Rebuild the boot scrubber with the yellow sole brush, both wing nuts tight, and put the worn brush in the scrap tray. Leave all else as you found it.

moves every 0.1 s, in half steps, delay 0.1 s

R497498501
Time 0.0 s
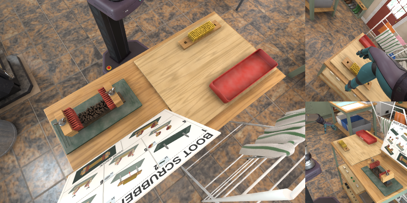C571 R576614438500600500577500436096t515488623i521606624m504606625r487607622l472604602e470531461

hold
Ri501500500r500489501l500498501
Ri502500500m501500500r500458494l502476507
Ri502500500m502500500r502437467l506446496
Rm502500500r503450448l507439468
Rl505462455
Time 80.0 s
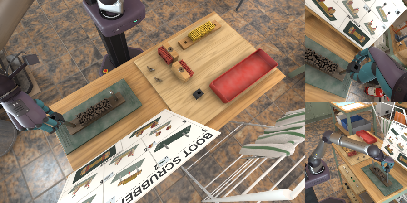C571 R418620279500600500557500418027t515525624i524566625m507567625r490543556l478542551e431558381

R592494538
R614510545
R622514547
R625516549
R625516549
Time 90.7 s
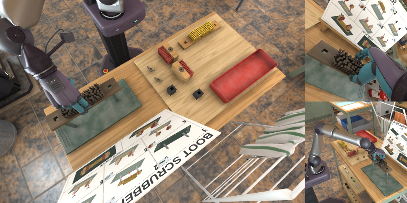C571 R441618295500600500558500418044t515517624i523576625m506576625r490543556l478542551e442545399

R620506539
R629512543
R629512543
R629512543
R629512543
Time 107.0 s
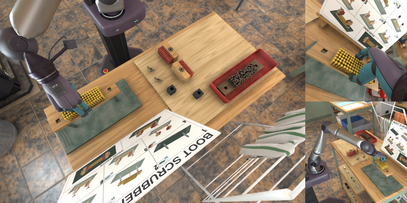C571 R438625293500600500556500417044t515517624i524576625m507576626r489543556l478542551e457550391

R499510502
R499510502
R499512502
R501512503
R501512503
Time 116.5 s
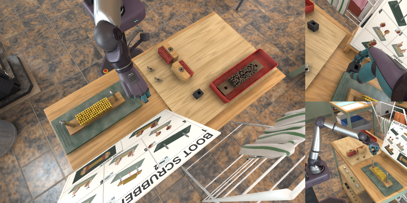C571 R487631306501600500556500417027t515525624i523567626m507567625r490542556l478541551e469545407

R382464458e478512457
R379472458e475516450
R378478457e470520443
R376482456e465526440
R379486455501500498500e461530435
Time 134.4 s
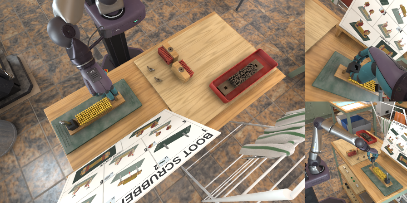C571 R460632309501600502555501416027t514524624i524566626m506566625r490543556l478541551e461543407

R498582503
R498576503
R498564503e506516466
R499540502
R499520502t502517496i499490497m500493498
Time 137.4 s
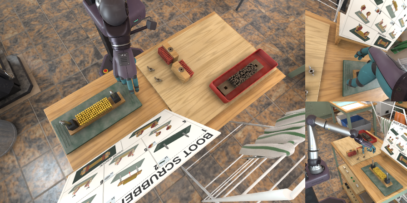C571 R484628320501600502510501401075t515501624i524592626m506592625r490541566l479539559e469540426

R584516540499546502500
R584516540499546502500e625560557
R582514539499548502500e624572556
R582514539500548500500e617580551
R581516537500548500500
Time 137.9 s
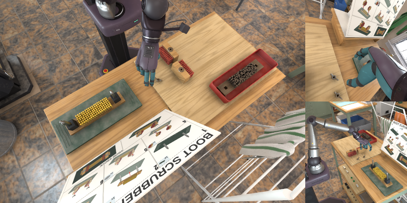C571 R502632328501600500474501403075t515501624i524592626m506592625r490541566l479539559e493550438

R581518537500546500500
R579518539500546500500
R579516539500546500500
R579516539502546501500
R579518536502546501500
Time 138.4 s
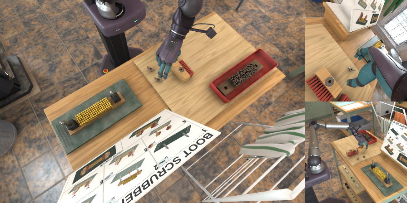C571 R520635337501600499442500418075t515501624i524592626m506592625r490541566l479539559e513568446

R577518535502546501500
R569516533500542500500
R558516528500534500500
R540522519500524500500
R521528511500514500500
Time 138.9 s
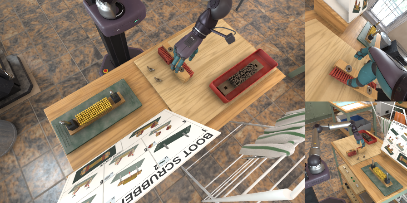C571 R536639344500600499420499440075t515501624i524592626m506592625r490541566l479539559e522581446

R508524505
R502512501501502498500
hold
hold
hold
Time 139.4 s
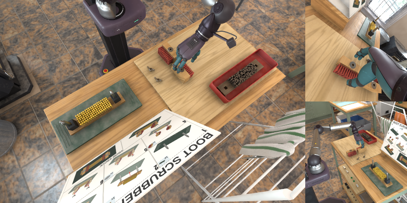C571 R538643345500600500417500444075t515501624i524592626m506592625r490541566l479539559e524585444

hold
hold
hold
R494498501
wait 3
R497520498
R495540497500498500500
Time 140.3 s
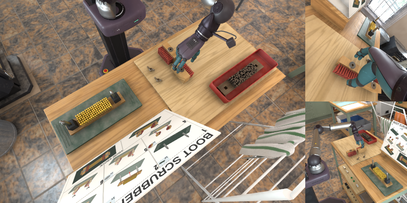C571 R538643345500600500417500444075t515501624i524592626m506592625r490541566l479539559e524584445

R495556497e513528499
R496552500t500505500i500497500m500495500e513528501
R497538501
R497520501t500505500m500495500
Rt500505500i500497500m500495500
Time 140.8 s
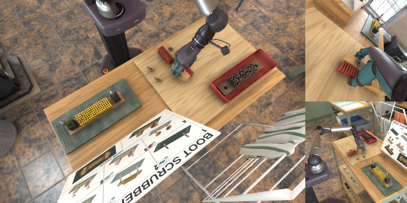C571 R538653345500600500418499443068t515506624i524589626m506587626r490541566l479539559e526589445

Rm500495500
Rt500504500i500497500m500495500
Rt500504500i500497500m500495500
Rt500499500i500497500m500495500
Ri500497500m500499500
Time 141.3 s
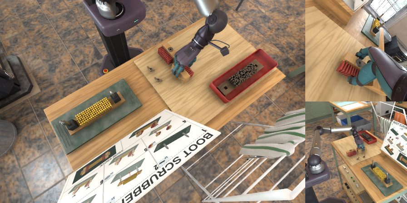C571 R538654345500600500418500443058t515510624i524585626m506581626r490541566l479539559e527589445

Ri500496500
Ri500496500
Ri500496500
Ri500495500
Ri500494500
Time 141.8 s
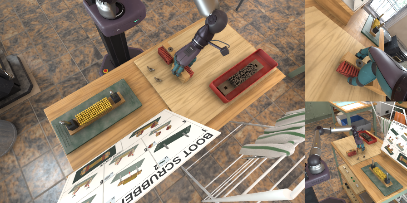C571 R538654344500600500418500443057t515508624i524580626m506580626r490541566l479539559e527589445

Rt500507500i500497499m500496499
Rt501519499i499493499m500491498r500500498l500500498
Rt502530496i499488498m500487497r500500497
Rt502530495i498486498m500487497l501500497
R497494501t502531494i498484497m499485496r500500497
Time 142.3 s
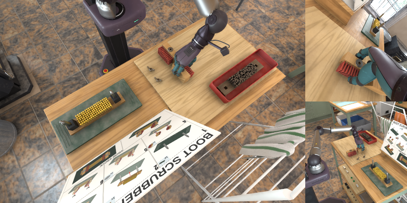C571 R538654345500600500418500443053t515511625i524578626m506578625r490541563l478539558e527589445

R497476501r500500497l501501498
R497454501t502530494l500500498
R496430500m500485496r500500497l500500498
R491418496
R473422487r500501497l500501498
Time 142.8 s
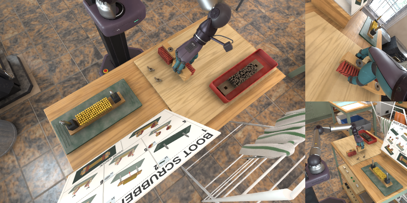C571 R538646345500600500418500443052t515511625i523578625m506578625r490541559l479540554e525586445

R450436475
R421452461e485470479
R398460448t501530494r499501499l500501498e483470470
R383464442e482470465
R380466439
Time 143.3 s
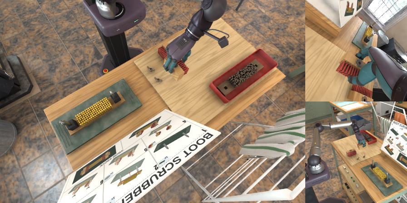C571 R524634337500600500418500443052t515511624i523578625m506578625r490542557l478541552e521579441

R380466439i499484497r500501499
R380468439500500500500
R380466439
R380466439
R380466439
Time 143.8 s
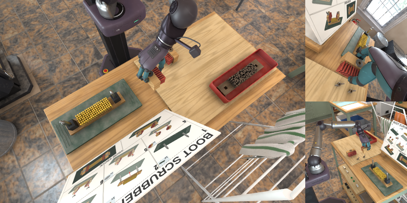C571 R498627323500600501418500443052t515511624i524578625m506578625r490543556l478542551e516571431

R380468439e471480434
R380472439
R378476438
R378480438
R378484438
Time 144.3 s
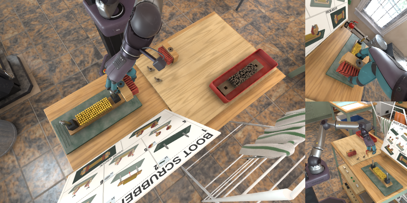C571 R470620308500600501418500443052t515511624i524578625m506578625r490543556l478542551e507565413

R378488438
R376492437
R375492439
R375492439e443510416
R378492438e438516415
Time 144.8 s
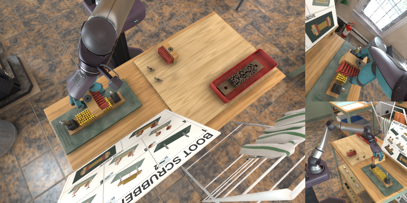C571 R446619295500600501418500443052t515511624i524578625m506578625r490543556l478542551e497564398

R380494439
R388494445
R404498453498502499500
R432508468
R460518481
